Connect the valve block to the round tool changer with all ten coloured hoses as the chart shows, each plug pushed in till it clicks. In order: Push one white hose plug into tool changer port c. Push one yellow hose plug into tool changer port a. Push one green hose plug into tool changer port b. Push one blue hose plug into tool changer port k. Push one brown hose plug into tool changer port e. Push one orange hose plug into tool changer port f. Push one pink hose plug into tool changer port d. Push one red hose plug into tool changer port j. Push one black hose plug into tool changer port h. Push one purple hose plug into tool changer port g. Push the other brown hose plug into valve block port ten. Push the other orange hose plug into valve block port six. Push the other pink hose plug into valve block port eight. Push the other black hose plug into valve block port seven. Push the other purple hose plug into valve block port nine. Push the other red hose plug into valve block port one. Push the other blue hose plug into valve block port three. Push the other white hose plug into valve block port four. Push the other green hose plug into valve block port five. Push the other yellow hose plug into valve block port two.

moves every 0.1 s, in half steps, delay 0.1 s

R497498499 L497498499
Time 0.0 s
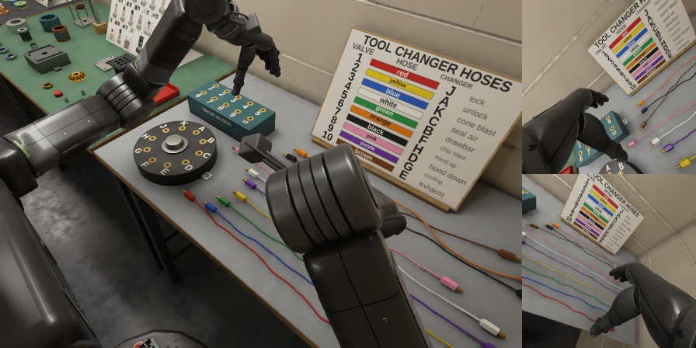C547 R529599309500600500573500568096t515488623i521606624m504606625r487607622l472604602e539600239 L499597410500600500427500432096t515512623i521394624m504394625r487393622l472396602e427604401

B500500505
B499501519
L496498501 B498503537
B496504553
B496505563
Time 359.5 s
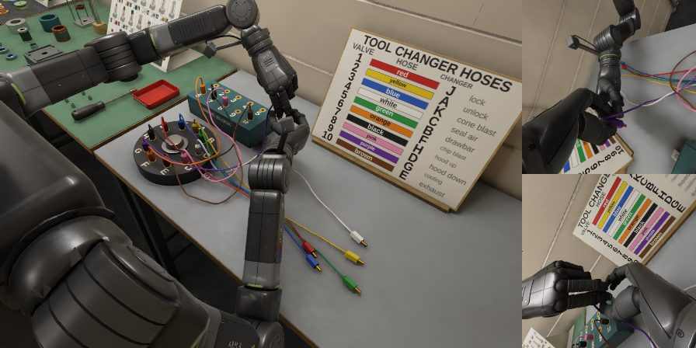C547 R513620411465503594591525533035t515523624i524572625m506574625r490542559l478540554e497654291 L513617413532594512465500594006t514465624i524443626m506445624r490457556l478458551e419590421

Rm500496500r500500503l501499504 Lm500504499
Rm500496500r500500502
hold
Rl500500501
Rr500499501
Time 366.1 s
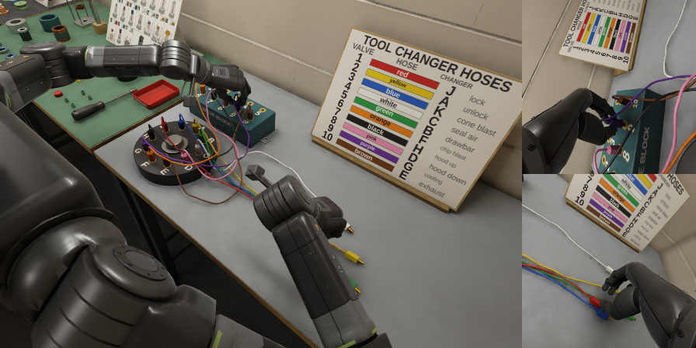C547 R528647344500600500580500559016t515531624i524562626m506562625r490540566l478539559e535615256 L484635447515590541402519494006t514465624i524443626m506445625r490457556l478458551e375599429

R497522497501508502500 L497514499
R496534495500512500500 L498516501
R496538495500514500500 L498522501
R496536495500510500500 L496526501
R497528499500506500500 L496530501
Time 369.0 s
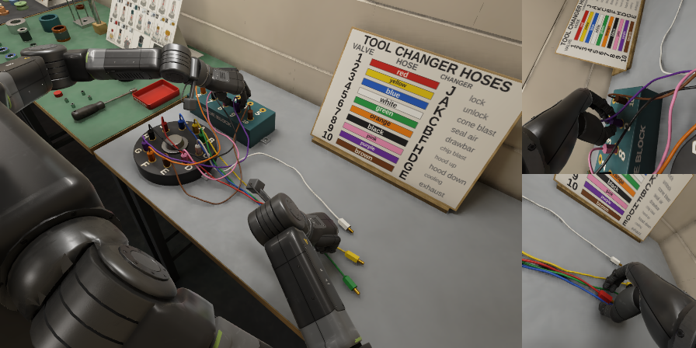C547 R528658343501600501586499551024t515527624i524565626m506567625r490540566l478539559e532620255 L484638447515590541402519494006t513465624i524443626m506445624r490457556l478458551e375600429

Rt500504500i500494500
Rt500504500i499497500
Rt500505500i499499499m500502501
Rt500505500 Lm500503498
Rt500506499i500499499
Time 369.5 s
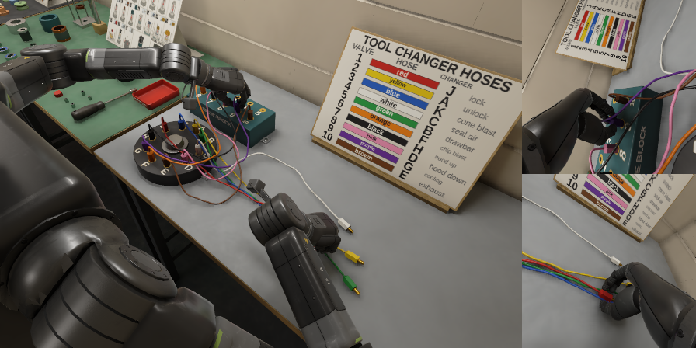C547 R528658343500600501586499551020t515531625i524563626m506568624r490540566l478539559e532620255 L484637447515590541402519494006t514465624i524443626m506446624r490457556l478458551e375600429

Rt500506500i500499500m501502501
Rt500506500i500499500
Rt501506500
Rt501508499
Rt501509499
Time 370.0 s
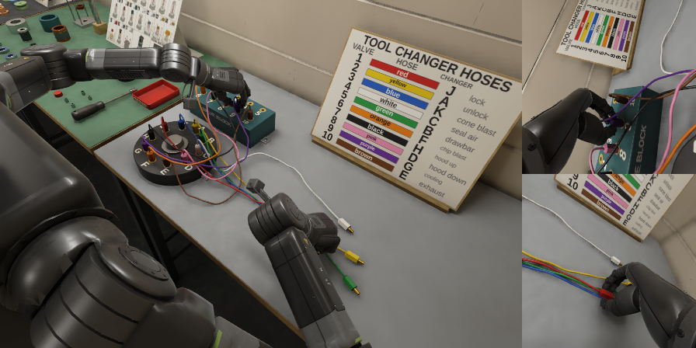C547 R528658343500600501586500551018t514535626i524565626m506569624r490540566l478539559e532620255 L484637447515590541402519494006t514465624i524443626m506446624r490457556l478458551e375600429

Rm500501501
Rt501511499
hold
Rt501511498 Lt502485495m500502500
Rt501512497i499493499m500497500
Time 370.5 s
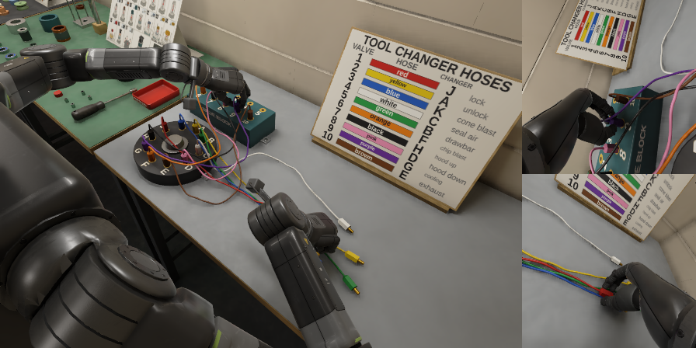C547 R527658343500600501586500551015t514538627i525566626m506570625r490540566l478539559e532620255 L484637447515590541402519494006t514465624i524443626m506446624r490457556l478458551e375600429

Rt501508497i499494499m500498500
R499510498t501496499i499501499m500501500
Rt501486498i500508499m500505500
Rt502483498i500510499m501506500
Rt502479498i500509499m501507501
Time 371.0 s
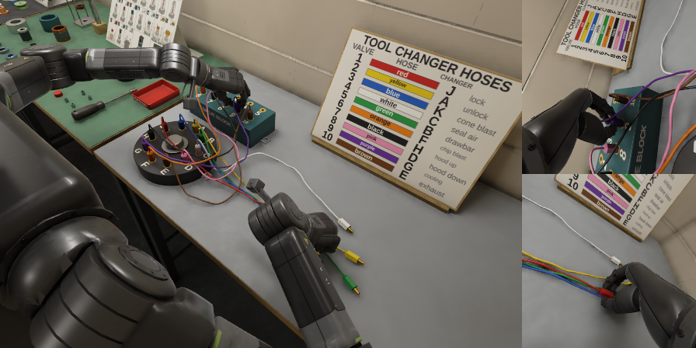C547 R528659343500600501586500551025t515531624i524572625m506569623r490540566l478539559e532620255 L484637447515590541402519494006t514466624i524443626m506446625r490457556l478458551e375600429

Rt501481499i499504500m501508502
Rt500486499m501509503
Rt500496500m500510503
Rt500503501i500499500m500511504
Rt499506501m500512504
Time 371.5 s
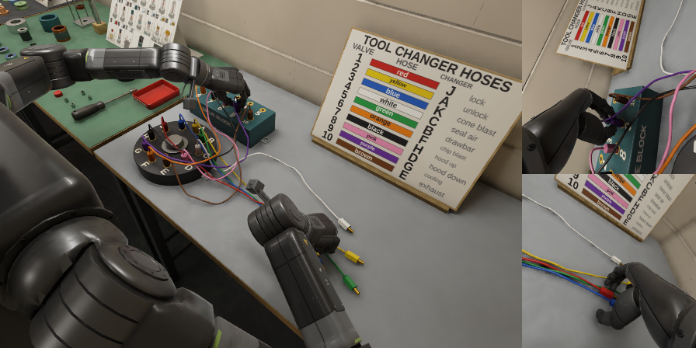C547 R527659343500600501586499551045t516513623i524576625m506571623r490540566l478539559e532620255 L484637447515590541402519494006t514465624i524442626m506446625r490457556l478458551e375600429

Rm501512504 Lt501485495i498513495
Rt500502500m501507503
Rt500502500
Rt500503500i500497500m500501502
Rt500505500i500496500m500499502
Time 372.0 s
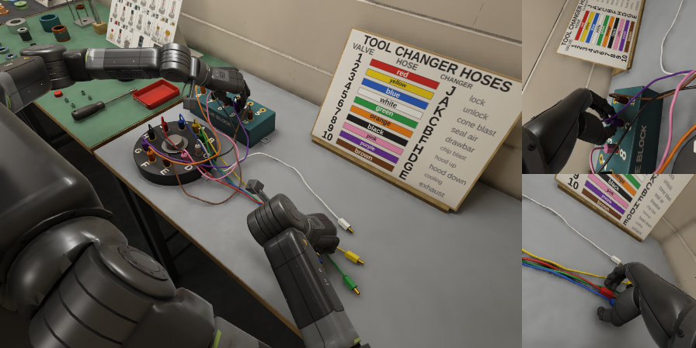C547 R527659343500600501586499551040t515518624i524575625m506571623r490540566l478539559e532620255 L484637447515590541402519494006t514465624i525443626m506446625r490457556l478458551e375600429

Ri500496500m500499502
Rt500505500i500496500m500498502
Rt500504500i500496500m500498501
Rt500504500i500496500m500498501
Rt500504500i500496500m500497501
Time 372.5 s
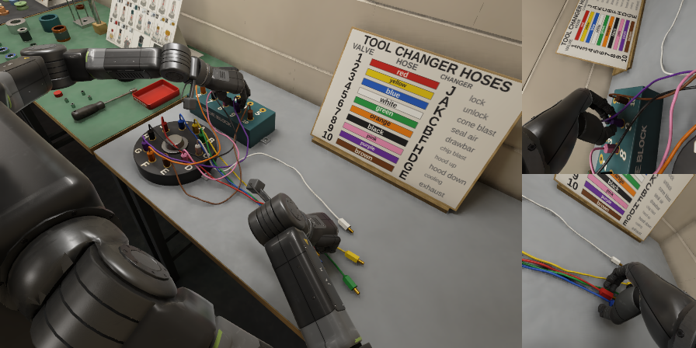C547 R528659343501600501586499551030t515524624i524569625m506568624r490540566l478539559e532620255 L484637447515590541402519494006t514465624i525443626m506446625r490457556l478458551e375600429

Rt500504500i500496500m500502501
Rt500504500i500495500
Rt500504500i500495500
Rt500504500i500494500m500503502
Rt500504500i500493500
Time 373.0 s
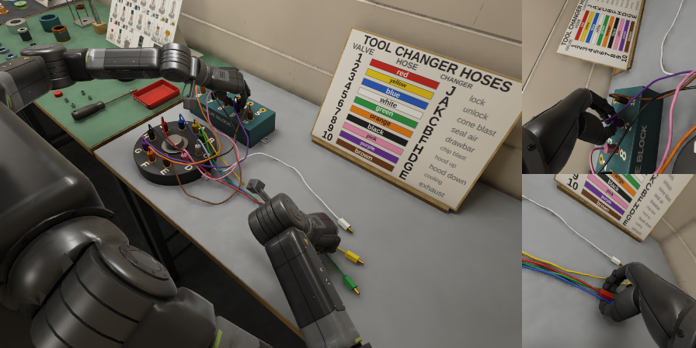C547 R528658343501600501586499551022t515529624i524565626m506568624r490540566l478539559e532620255 L484637447515590541402519494006t514465624i525443626m506446625r490457556l478458551e375600429

Rt500504500i500498499
Rt500504500m500503501
Rt500505500
Rt500505500
Rt500505500i499498500
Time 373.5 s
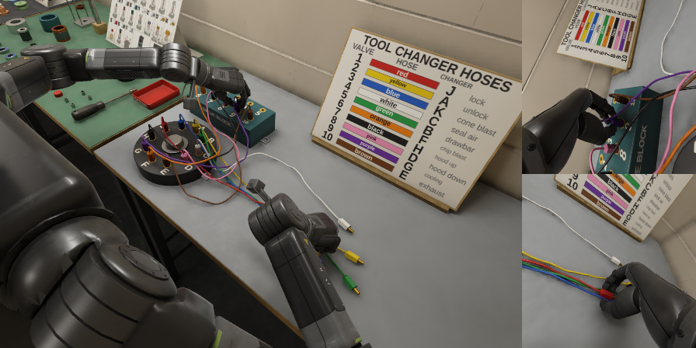C547 R528658343500600501586499551019t515533625i524565626m506569624r490540566l478539559e532620255 L484637447515590541402519494006t514465624i525443626m506446625r490457556l478458551e375600429

Rt500506499m500502501
Rt500507499
Rt500507499i500498499m500502501
Rt500507499
Rt500508499
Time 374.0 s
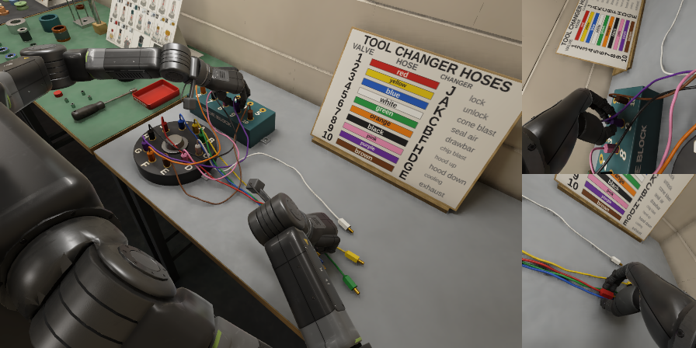C547 R528658343500600501586500551018t515535625i524566626m506570624r490540566l478539559e532620255 L484637447515590541402519494006t514465624i525443626m506446625r490457556l478458551e375600429

Rt500508499 Li496513495m500501500
Rt500510499i500498500
Rt500511499
hold
Rt500511497i499493499m500498500
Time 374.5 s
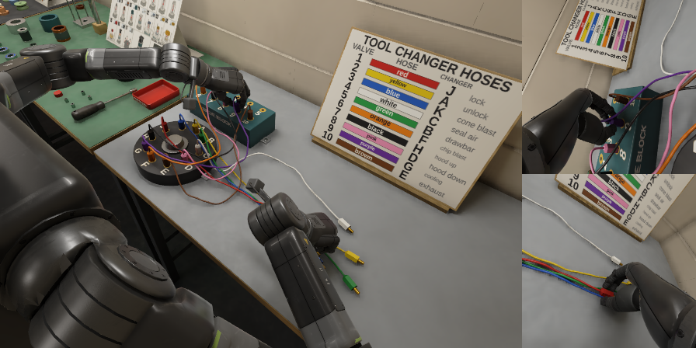C547 R527658343500600501586500551016t515537627i524567626m506570624r490540566l478539559e532620255 L484637447515590541402519494006t513465624i524443626m506445625r490457556l478458551e375600429

Rt501517495i499490498m500495500r500501498l501500498
Rt502524492i498487497m500492499r500500497
Rt502527491i498486496m500491498l501500497
Rm500491498r500500497
Rr500500497l501500497
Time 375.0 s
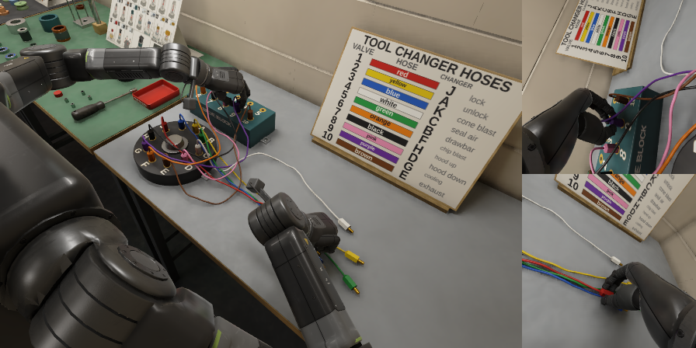C547 R528658343500600501586500551013t514539626i524565626m506568625r490540563l479539557e532620255 L484637447515590541402519494006t513465624i524443626m506445625r490457556l478458551e375600429

Rt503526491r500500497
hold
Rr500500497l500500498
Li497513495
R497504499t502524492i498488497m500493498l500501498 L499498498t501493498i499506498m500501500
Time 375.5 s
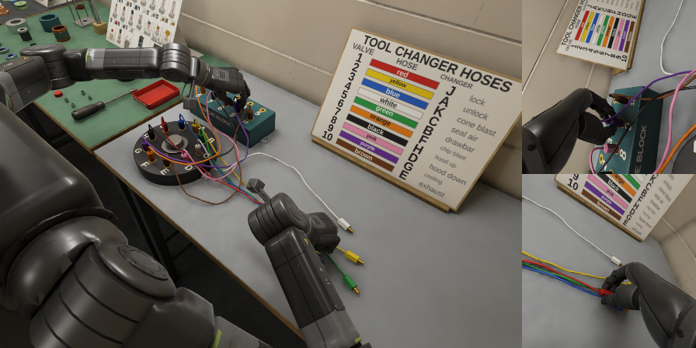C547 R528658343500600501586499551013t514539626i525565626m506568625r491540558l479539553e532620255 L484637447515590541402519494006t513465624i524443626m506445625r490457556l478458551e375600429

R496494500t502522493i498489497r499501498 L499502498t500501500i500499500m500499500
R490478506t502521493m500494499l500501499 L499504498
R482460514t502520494e509500533 Lt500501500i499498500m500498500
R475446529505500502500i498490497r500502499l500501499 Lt500502500i500498500m500497500
R471440542513500506500t503519494l500501499 Lt500503500i500497500m500495501
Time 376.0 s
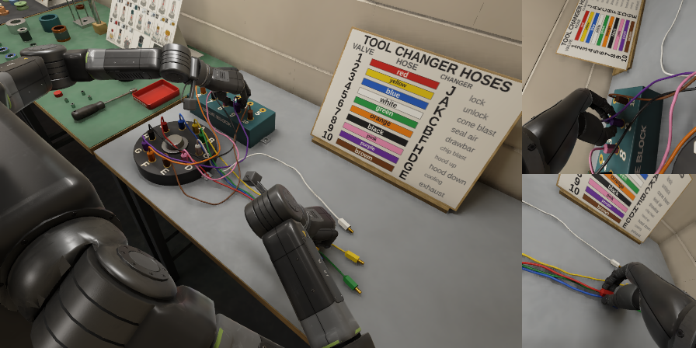C547 R525652346499600501586500551013t513539626i524565626m507569625r490541557l479541552e533620260 L484638447515590541402519494011t513468624i524440626m506444625r490457556l478458551e375600429

R477446550522502511500 Lt501508500i500491499m500487500r500501502l500501501
R486460551530504516500t503518494r500501499 Lt502506500m500487500r500502506l501502505
R491472549535504518500 L499490498t502503500i499495499m500493500r500502504l500502503
R493476548537504517500 L499480498m500499500r500503504l501502505
R491476549537504517500m500494498 L499460498r500502504l500501504
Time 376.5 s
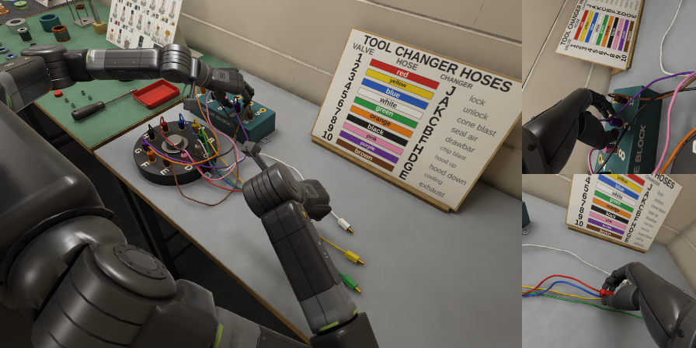C547 R521643359487596526587498549013t513539626i524564626m507569625r490543556l478541551e532624265 L484637447515590541402519494027t515474624i524432625m506431625r490459561l478460555e375599429

R494476550536504516500t503518495 L497444499m500501500
R492476551536504516500 L500432496501506502500
R492476551537504517500 L503432490501512502500r500499502l501500502e504458509
R492478551537504517500e483524500 L506440483501524504500e503460507
R491480549537504517500 L506456478500532506500
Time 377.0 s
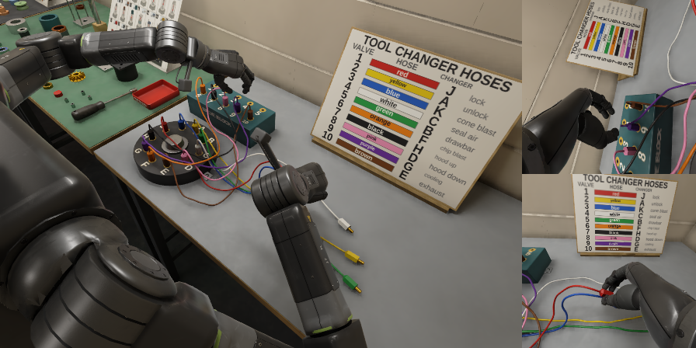C547 R519636374475579556589497545013t513538626i524564626m507569625r490543556l478541551e529629265 L485621445518590540402517505026t515474624i523432625m506432625r490460565l479461560e375592431

R492476551537504517500 L507466475500538506500
R492478551537504517500 L509470475500538506500
R492478551536504516500 L510470472502540506500
R490480551536504516500 L510470472502540506500
R490480551535504518500 L509470473500540506500
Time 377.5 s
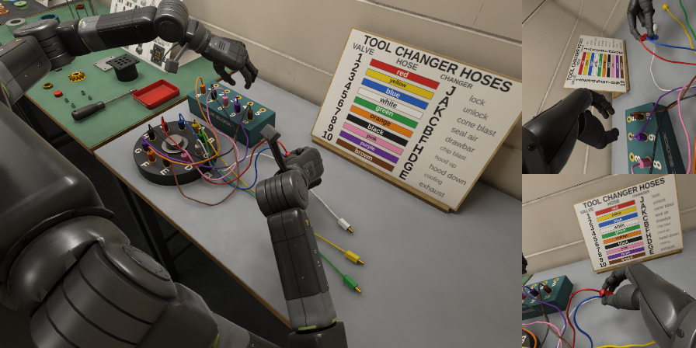C547 R517630388467554578591496541013t513538626i524564626m507569625r490543556l478541551e521638269 L488614438525591534408511538026t515474624i523432625m506432625r490460566l479461560e378587432

R490480551535504518500 L509468475500538506500
R491480553537504517500 L511468474500540506500
R491480553537506517500e448542536 L511470474502540506500
R490480551537506517500 L511468474502540506500
R490480551537504517500 L509470473503538507500
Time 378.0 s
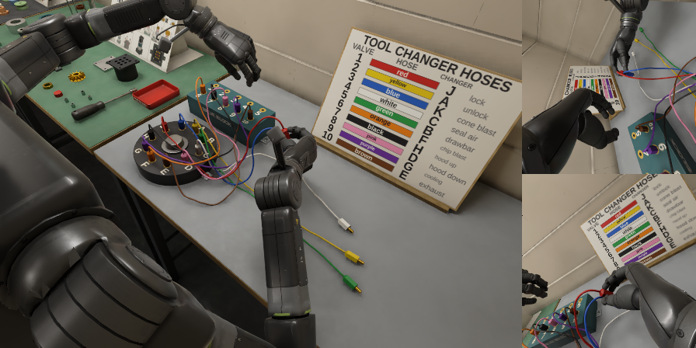C547 R515625402464523591593498537013t513539626i524564626m507569625r490543556l478541551e509648277 L491607432530592526425506566026t515474624i523432625m506432625r490460566l479461560e385584432

R491482547535504516500 L509468473500538506500
R491482542529504514500 L510470472500540506500e543480496
R494486533522504511500 L511468474502540506500
R496490521516502507500 L510470472503540507500
R497494510510502504500 L518472465503538507500
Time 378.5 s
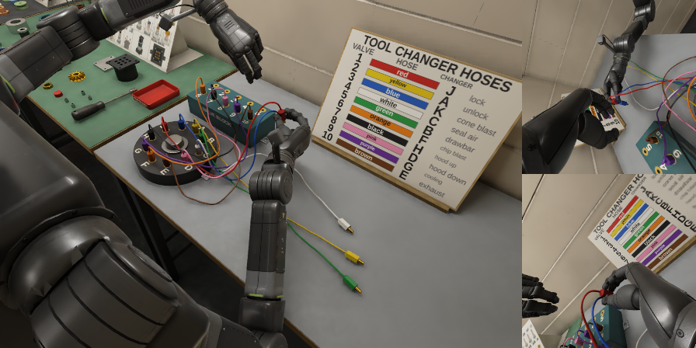C547 R513621411465501594594500535013t513539626i524564626m507569625r490543556l478541551e497654287 L494600425532593516451502587026t515474624i523432625m506432625r490460566l479461560e396580430

L532480455500534506500
L543494446501526504500
R499498498 L550508441
L545516450501504502500
L532512466
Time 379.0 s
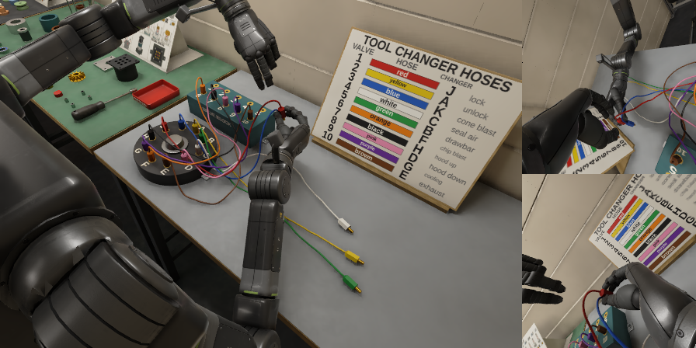C547 R513621411466499594594500534013t513539626i524564626m507569625r490543556l478541551e495655287 L504601413532594512465500594026t515474624i523432625m506432625r490460566l479461560e410579426

L516506481e515496494
hold
hold
hold
hold
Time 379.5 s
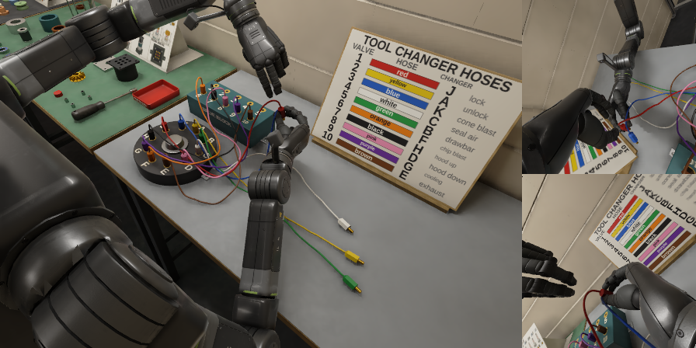C547 R513621411466499594594500534013t513539626i524564626m507569625r490543556l478541551e495655287 L506602412532594512465500594026t515474624i523432625m506432625r490460566l479461560e412578425

hold
hold
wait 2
R499496498497500503500t503520494i499490497
R499496498495500509500t504525491i498487496m499491497
R499496496491500514500t504526491
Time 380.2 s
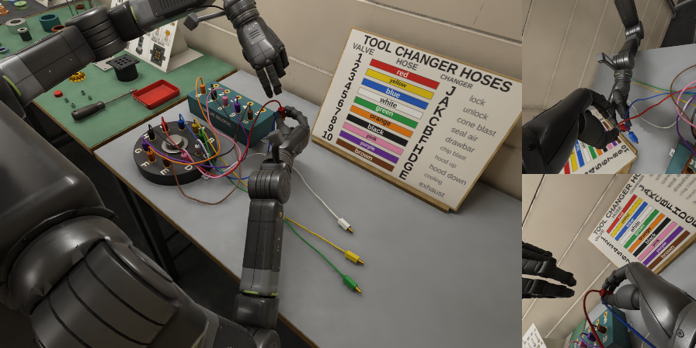C547 R513621411466500594594503534012t513540626i525564626m507569625r490543556l478541551e496654288 L506602412532594512465500594026t515474624i523432625m506432625r490460566l479461560e412578425

R499496498488500520500 L499500498
R499494498486498523500 L504506499
R497494499486498525500 L511516500
R499496498488500520500 L520532503500502500500
R499496498494500511500 L527542502
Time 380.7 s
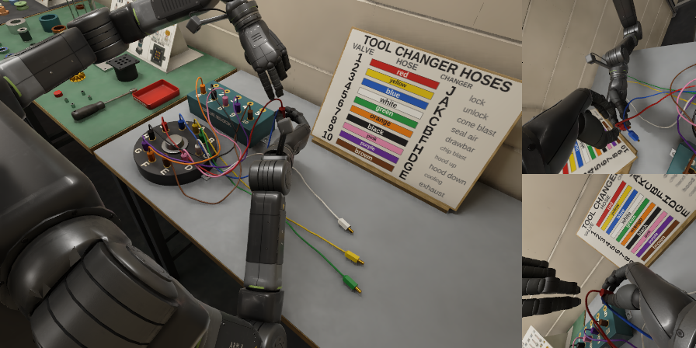C547 R513620411465504594591524533012t512540626i524564626m506569625r490543556l478541551e498653290 L508606412532594512465500594026t515474624i523432625m506432625r490460566l479461560e414580425

R499496498496500506500 L524542501
L518536501
R497496499500500500500 L512530504
L510528503
L507526501
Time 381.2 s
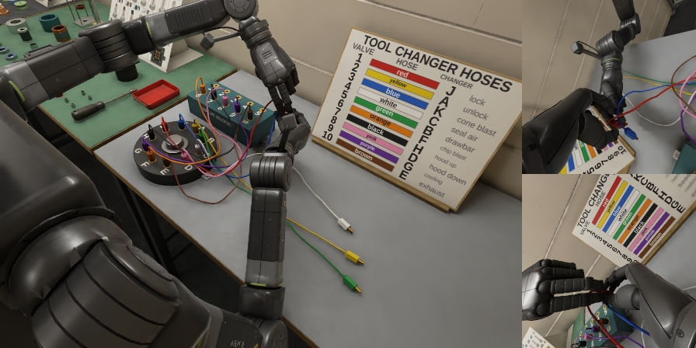C547 R513620411465504594591526533011t511540626i524564626m506569625r490543556l478541551e498653291 L513614413532594512465500594026t515474624i523433625m506432625r490460566l479461560e418584422

L504522500
L502514499
Li501498501
Li502497501
L497504499
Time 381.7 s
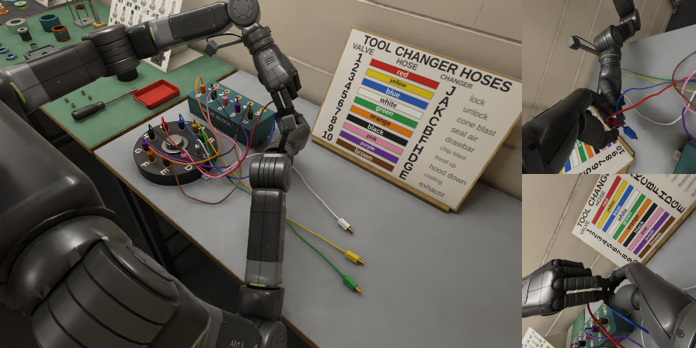C547 R513621411465504594591526533011t508541625i524563626m506570626r490543556l478541551e498653291 L514617413532594511465501594025t515474624i523435625m506432625r490460566l479461560e419586422

Li502496501
Lt500496500i501502501m500504500
hold
Li500504500m500504500
Lt500497500i500505500m500505500
